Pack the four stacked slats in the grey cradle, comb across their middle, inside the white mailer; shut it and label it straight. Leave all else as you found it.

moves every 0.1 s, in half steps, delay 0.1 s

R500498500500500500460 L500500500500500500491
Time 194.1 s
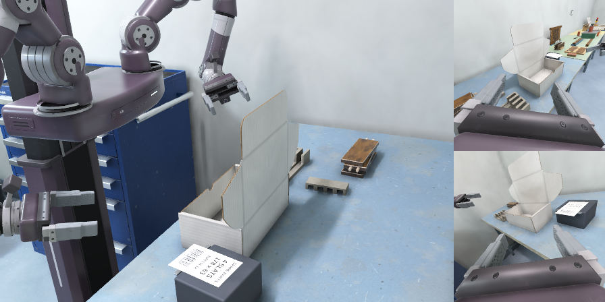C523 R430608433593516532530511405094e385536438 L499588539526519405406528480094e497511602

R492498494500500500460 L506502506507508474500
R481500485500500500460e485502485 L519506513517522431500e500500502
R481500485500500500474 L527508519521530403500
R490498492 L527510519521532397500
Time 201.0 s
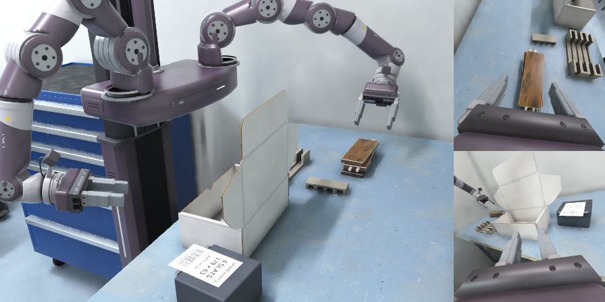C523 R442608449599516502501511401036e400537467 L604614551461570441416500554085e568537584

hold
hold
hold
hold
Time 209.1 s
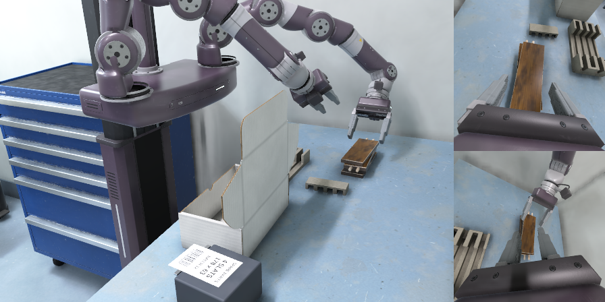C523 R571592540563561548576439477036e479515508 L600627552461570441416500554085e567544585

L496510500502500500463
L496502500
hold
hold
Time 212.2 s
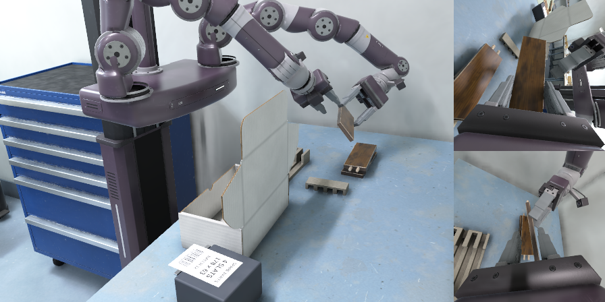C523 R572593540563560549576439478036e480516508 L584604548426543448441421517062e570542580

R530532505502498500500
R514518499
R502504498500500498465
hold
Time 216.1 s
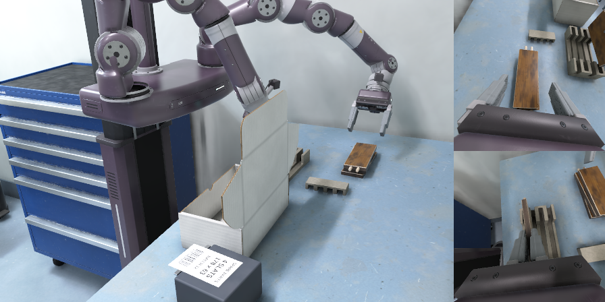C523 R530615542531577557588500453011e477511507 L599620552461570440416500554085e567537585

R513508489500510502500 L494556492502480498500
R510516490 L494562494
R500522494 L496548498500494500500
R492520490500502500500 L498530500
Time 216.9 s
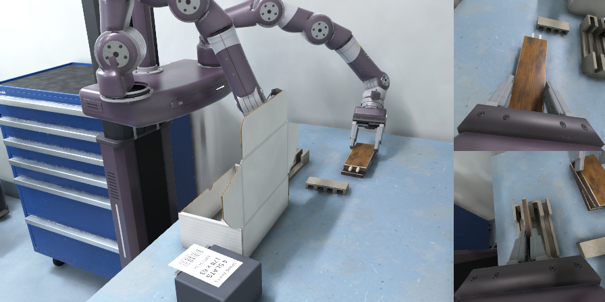C523 R531621539532577555586501448011e479516506 L599633551468571437411500546062e567545586

R498522502500500500510 L498498500
R498512502500500498505
hold
hold
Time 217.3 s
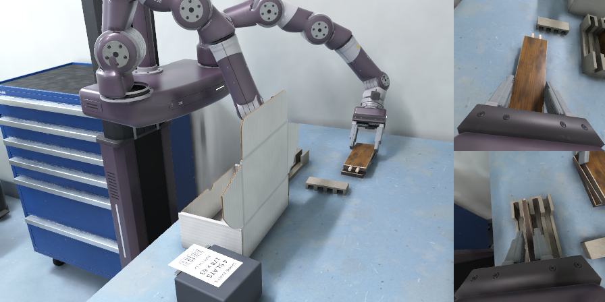C523 R531625539532577555586501448016e480520506 L599633551468571437411500546062e567545586

R498494498 L498494500500500502500
R502466498 L496472500504500508500
R510436500498498496500 L492448498509496520500
R542420500489490477500 L476428497516490545500
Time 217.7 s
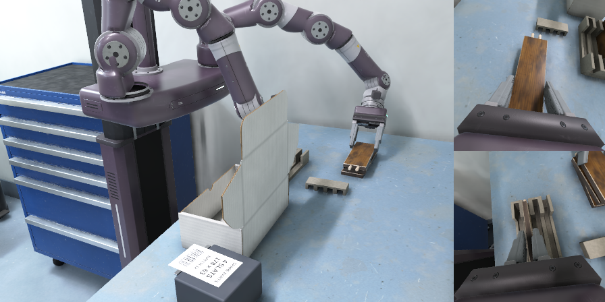C523 R532623539533577555586500448016e479518506 L599631551466571438411497546062e567544585

R576418500482482457519 L462418494525486569500
R598424503480480451500 L453416490528484577500
R604432503480480453500 L449420488528484575500
R602438503482482457500 L451430488525486569500
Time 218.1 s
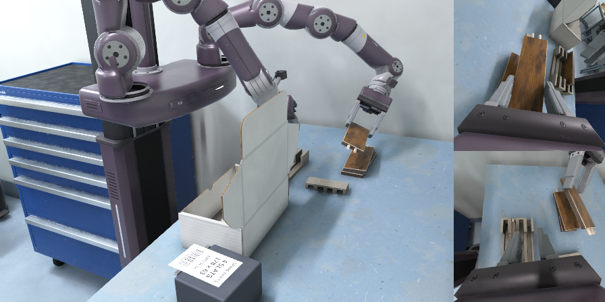C523 R546606539546573551587473459035e475511507 L592615550443562445418454533062e569541582

R594442501484484461500 L457442490521490557500
R576450502486488467500 L472464493512494533500
R558460501489492473500 L488486497503498514500
R530478501493496484500 L494496500
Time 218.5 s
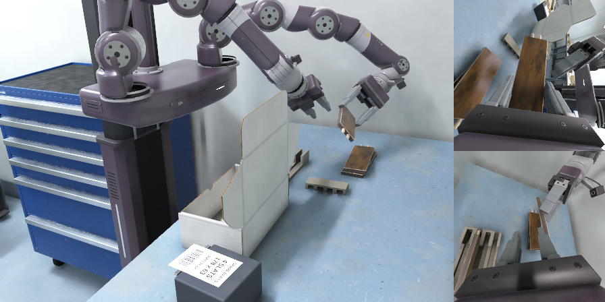C523 R566595540560564549580445474035e478513508 L585604548427545448440422517062e570541580

R508492500498498494500 L496498500
R498498500
hold
hold
hold
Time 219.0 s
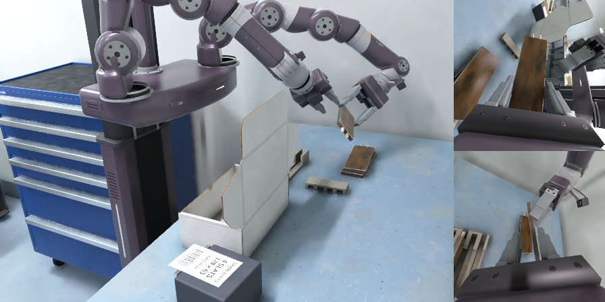C523 R570592540563561548576439478035e479515508 L585604548426543448442421517062e570542580

R518510509502498500500e530508503
R537524516e546528506
R541532510502498498500
R530530503
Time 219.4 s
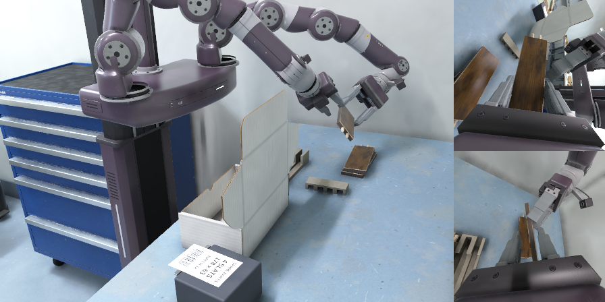C523 R576596542562561549577440478035e484517509 L585604548426543448441421517062e570542580

R514514497
R502502498500500500465
hold
hold
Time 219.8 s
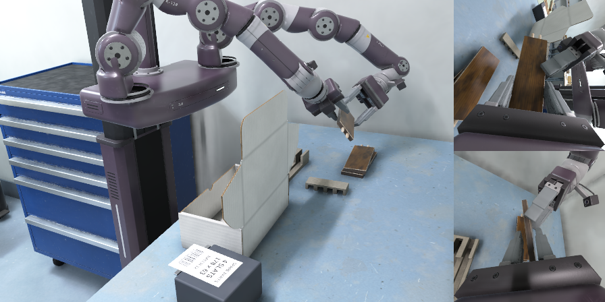C523 R579599542562560550577439478013e488522509 L585604548426543448442421517062e570542580

hold
hold
hold
L496496500500500500523
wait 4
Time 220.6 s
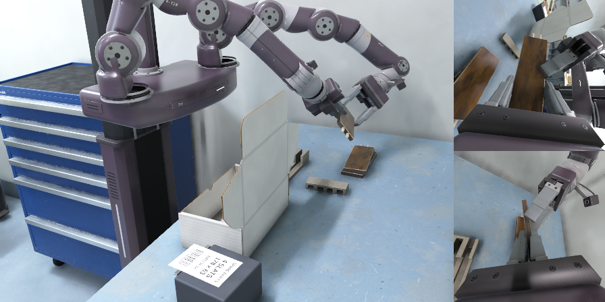C523 R579599542562560550577439478011e488522509 L585604548426543448442421517062e570542580

hold
hold
hold
L500496500500500498500
L522480505496502492500
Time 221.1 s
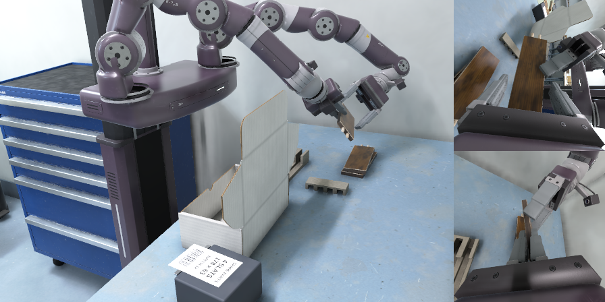C523 R579599542562561550577439478011e488522509 L585604548426543448442421517085e570542580

R490498500500502500500 L541460518491506480500
R462498502504506510500 L534448546480514455500
R426498504509510520500e458476500 L516452575469522429500
R392496505513512529500e450456500 L498494590466524422500e481422531
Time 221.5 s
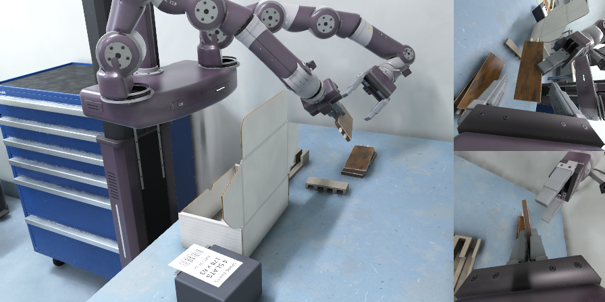C523 R577599542561562549578442476011e486520509 L592598552431551448430433526085e570537583

R374498506516514535500 L492546582468524425500
R368504508516516539500 L500590544473520435500
R370506508518516543500 L512606497479516447500
R376512508520518549500 L526590451490510468500
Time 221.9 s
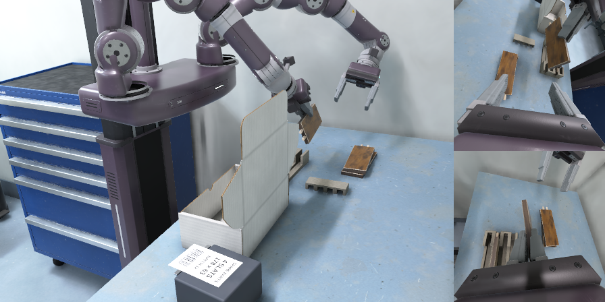C523 R552599543551570550585464462011e474510509 L592605568455568442415486550085e563525593

R386520508520518549500 L532564424497504488500
R416534506514512535500 L528544427
R450542504507506518500 L519532443e525526469
R474530503 L510516467
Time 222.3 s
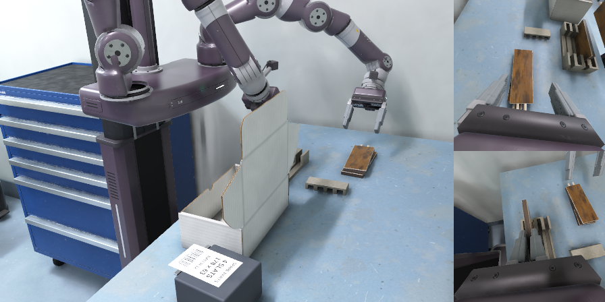C523 R530604545535576554586497449011e470503509 L598620556461570441416500555085e566538587

hold
hold
hold
hold
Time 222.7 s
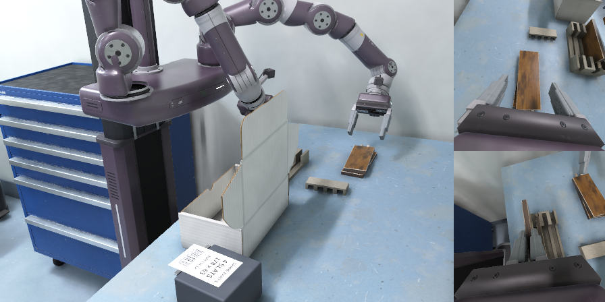C523 R527608545533577555586500448011e470505509 L600623552462571440416500554085e568538585

hold
R498498500
hold
R498500500 L496502500500498500500
R498514500 L492528502500486500500
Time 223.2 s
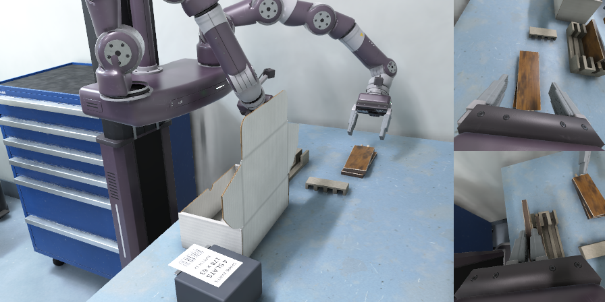C523 R527608545533577555586500448011e470505509 L600623552462571440416500554085e568538585

R498528502 L490554502500476500500
R500534502500500500500 L492558502500482500500
R500534500 L496550502502492498500
R498532500 L498530500
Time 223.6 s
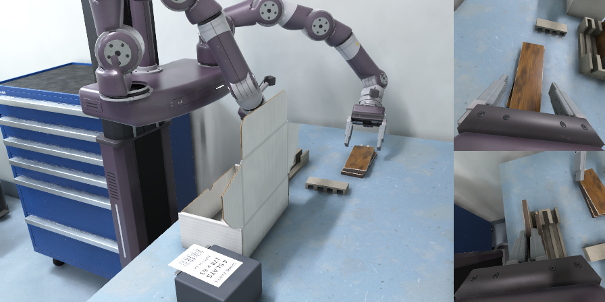C523 R528614546533577555586500448011e472510510 L598633552469570436410500544085e568543587

R498528502500500500500 L496512498500498500463
R502518508 L496500500500500500500
R503514512
R502516510
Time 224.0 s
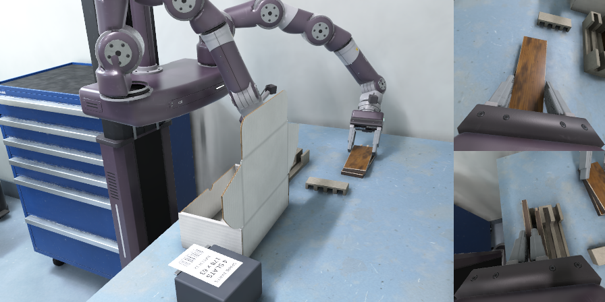C523 R529620547533577555586500448011e475515510 L598636552469571436410500543062e567546587

R498520504
R496522498
R496522498500500500510 L498494498
R496512498500500500505 L496470498504498510500
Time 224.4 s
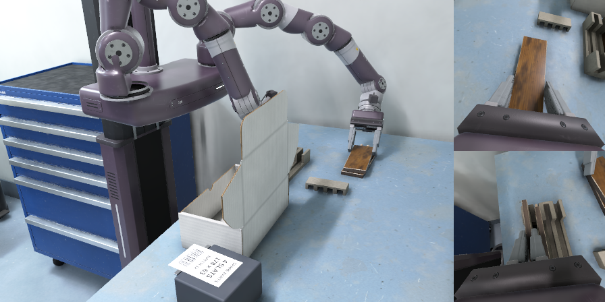C523 R529624548533577555586500448011e477519511 L598636552469571437410500543062e567546587

R498496498 L490442498509496524500
R502464498500500498500 L476420495516492549500
R514434497498496492500 L463408490525488571500
R548420490489488473500 L453406486528486579500
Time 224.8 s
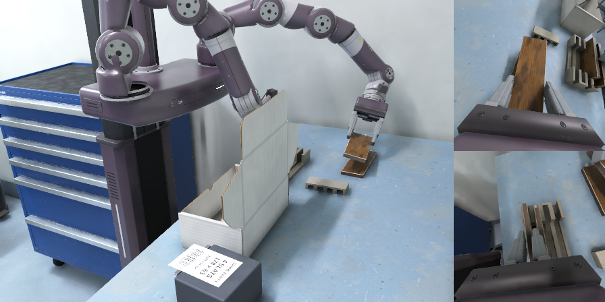C523 R530621547534577555586499449016e477518511 L595624552455567441411473538062e568541585

R581416484480482455519 L449410482528486575500
R601422481478480451500 L453422482523490565500
R609430479480482455500 L461438486517492553500
R607440479484484461500 L476464493510496534500
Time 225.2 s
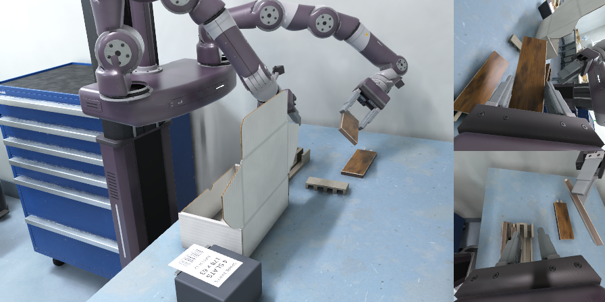C523 R547604544549571550586467462035e473511510 L586607548430549448434428520062e570540581

R599444481484486463500
R581452484486488467500 L496496498
R563460487491490474500
R534478490495496484500
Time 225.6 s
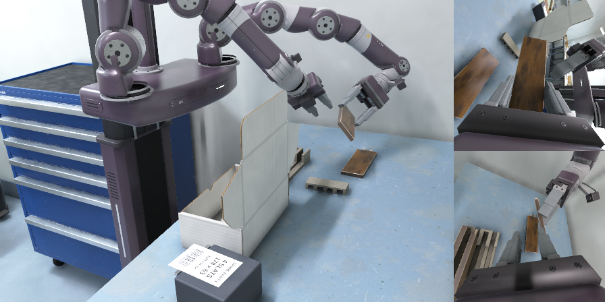C523 R568594540561563549578443476035e477514509 L585604548426543449442421517062e570541580

R510490496498500494500
hold
hold
hold
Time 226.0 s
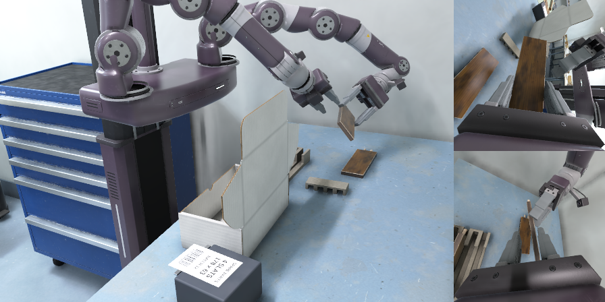C523 R570592540563561548576439477035e479515508 L585604548426543449441421517062e570541580

hold
R518512509502498498500e528512505
R537526518504496496500e544534506
R541534514
R530530505
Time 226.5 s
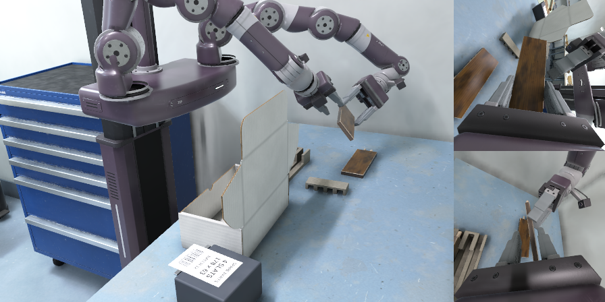C523 R575594542563560550576439478035e484518509 L585604548426544448441421517062e570541580

R514514499
R502504498500500498465
hold
hold
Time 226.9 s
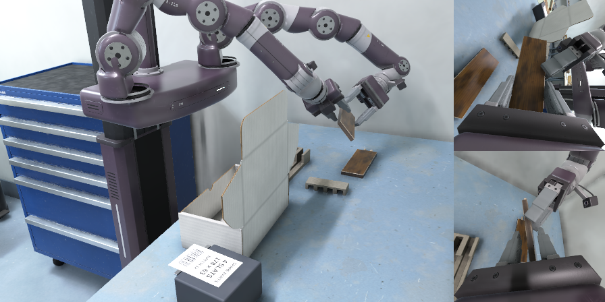C523 R579599542563559550575438478021e488523509 L585604548426543449441421517062e570541580

hold
hold
hold
L496498500500498500523
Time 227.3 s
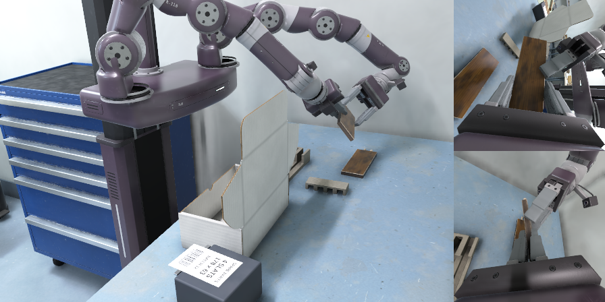C523 R580599542563559550575438478011e488523509 L585604548426543448441421517062e570541580

hold
L496496500500500500500
hold
L500494500
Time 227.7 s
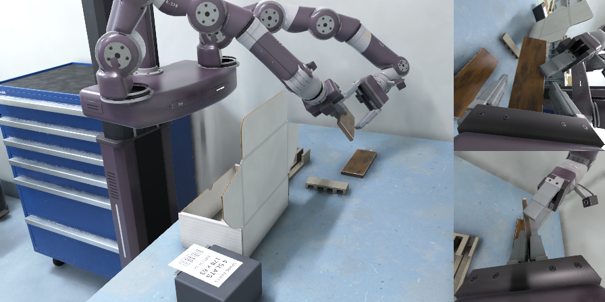C523 R579599542563559550575438478011e488523509 L585604548426543448441421517085e570541580

L522478507496502492500
R490496498502502502500 L543458520489506479500
R462496492507506516500 L539450552478516451500
R429496483511512529500e470464491 L520458583468524427500
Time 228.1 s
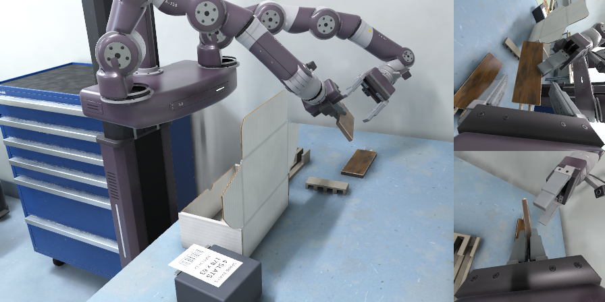C523 R578599542562560550576440476011e487522509 L591599551430548448434429524085e571541581

R399496477516518541500 L502504592466526418500
R381500474521520551500 L498560578466524422500
R382512472523522557500 L504602540473520437500
R397522475521522557500 L514612497482516455500
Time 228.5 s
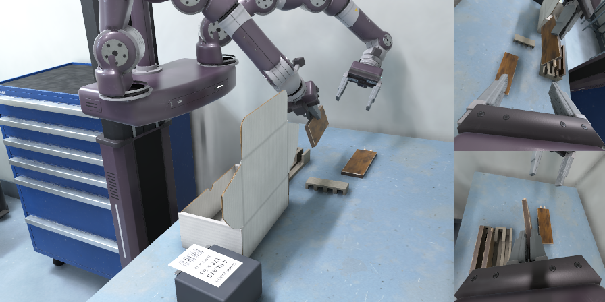C523 R557599537548571551586470459011e480512507 L593604568454567442414484549085e566523593

R427538482516518543500 L522598451493508474500
R457544490511510527500 L524570421
R480530495505504514500 L520544423
L515528441500500498500
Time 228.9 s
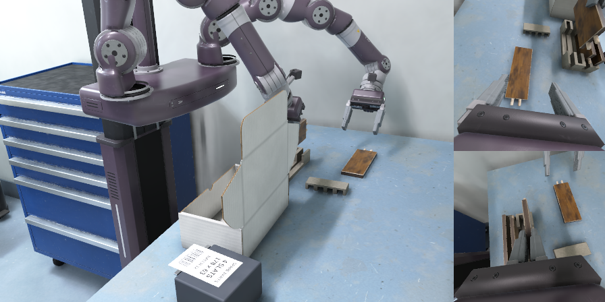C523 R544607534533577555586500449011e481508504 L598623557461571441416500554085e568535590

R494498500 L506514466
hold
hold
hold
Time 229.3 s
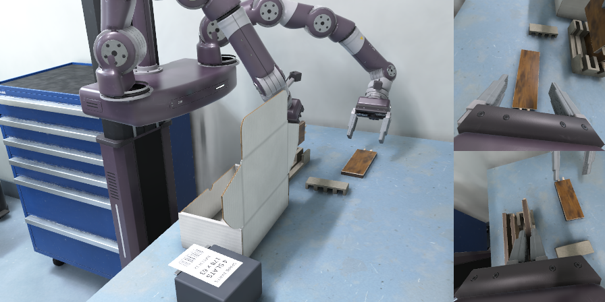C523 R543608534533577554586500448011e482509504 L599625552462571441416500554085e568540585

hold
hold
R498512502502500500500 L496528496500496500500
R500526504 L496556494500492502500
R502532502 L496562494500492502500
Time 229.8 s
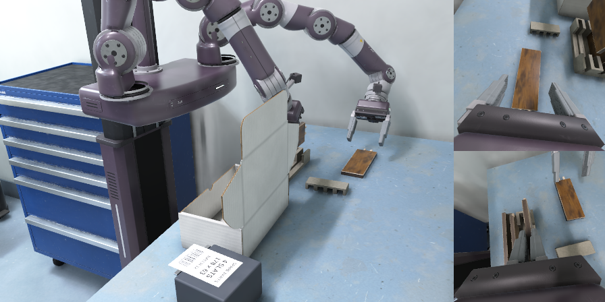C523 R543610534533577555586500448011e483510504 L599630551463571440415500553085e569542585

R502530502 L498550498
R498530500 L498530498
R494528496 L496512498500500498463
R490520490
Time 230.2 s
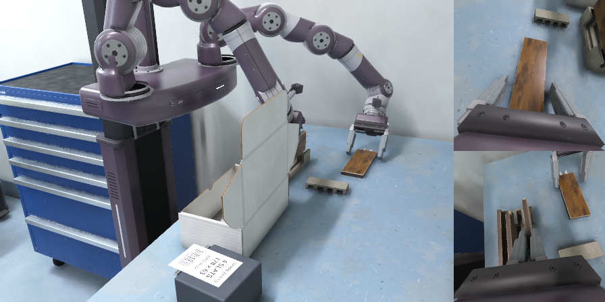C523 R544617534533577555586501448011e485515504 L599639551464570439414499551085e568553585

R487512487 L496498500
R491514488
R494522496
R496524500500498500500 L498498500
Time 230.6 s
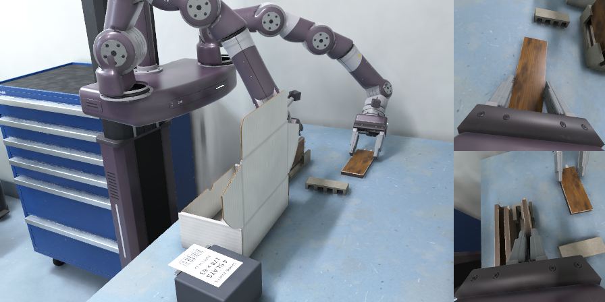C523 R543621532533576555585500448011e485519502 L599639551464570439414500551062e568553585

R498522500500498500510 L498492500500498500500
R498512500500500500505 L498466498500490506500
R498498500 L494436498497476514500
R496470500504506500500 L484422497491452530500
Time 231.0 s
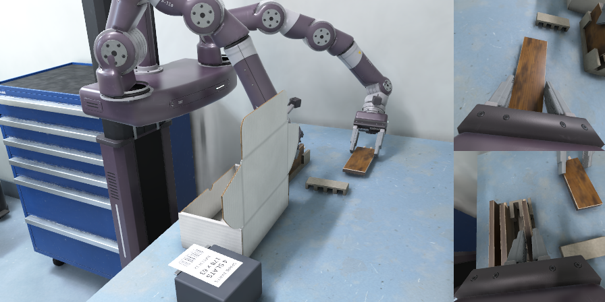C523 R543625532533576555586500448016e487523502 L599635550465569437411497546062e568550585

R500446502508514502500 L470422495488430545500
R510436510520540505500 L460430498486420549500
R523436515534568508519 L454438500484418551500
R539438514543580510500 L446448503484418551500
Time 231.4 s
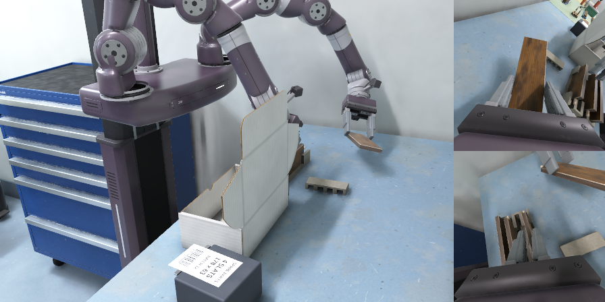C523 R545614534543571555573509432016e483516503 L593620550484556418405470498062e565532592

R554440507543582510500 L438454503486420551500
R564446503543584510500 L430458505486424549500
R570452499543584510500 L426462506486428547500
R576462494543582510500 L432470505488440539500
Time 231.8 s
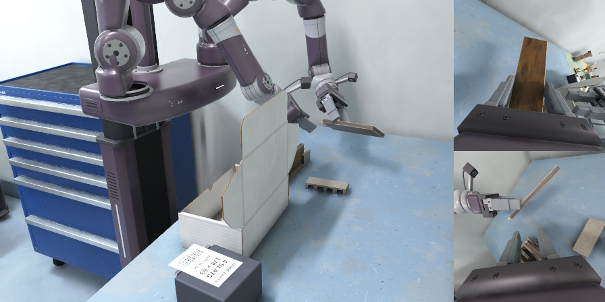C523 R557602535568560542520539410035e476513507 L580611551517547414438437453062e556518597

R578468492541582510500 L444478505491456528500
R570478495536576508500 L468488502495476516500
R554484497532564506500 L488494501
R530492499520538505500
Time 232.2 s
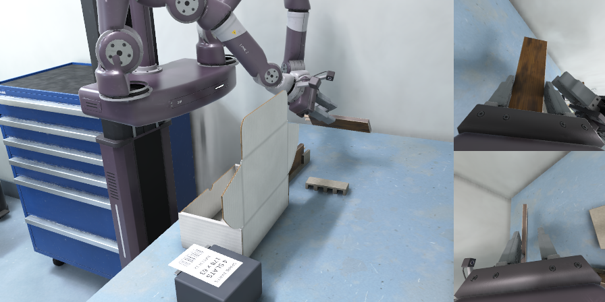C523 R573597534581557516469564429035e476517514 L571607551533548418465426443062e549511599

R510496500
hold
hold
hold
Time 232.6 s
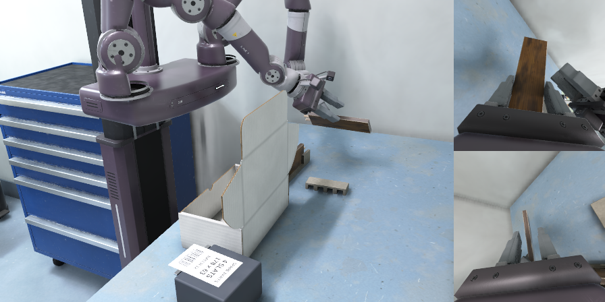C523 R576596534581557510461567437035e478517516 L571607551532548418465426443062e549511599

hold
R520510507498502498500e529508513
R541522514496504496500e549520520
R539530520e547528522
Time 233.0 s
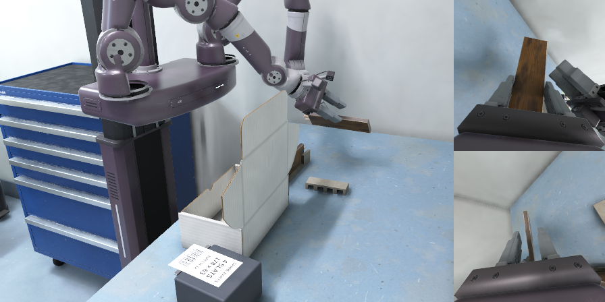C523 R579598535582557509461567437035e480518517 L571607552532548418465426443062e549511599

R527528521e533528518
R511514513500500498500
R500502504500500498465
hold
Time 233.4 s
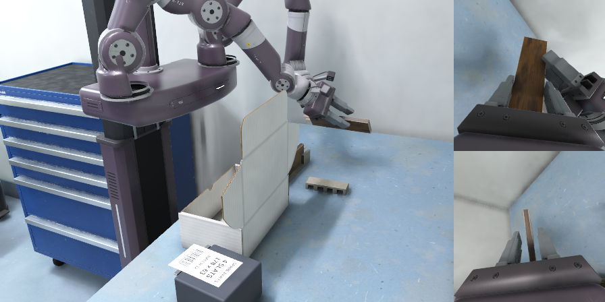C523 R584602538583556507461566436035e488523520 L571607552532548418465426443062e549511599

hold
hold
hold
R496498500
L496498498500500498523
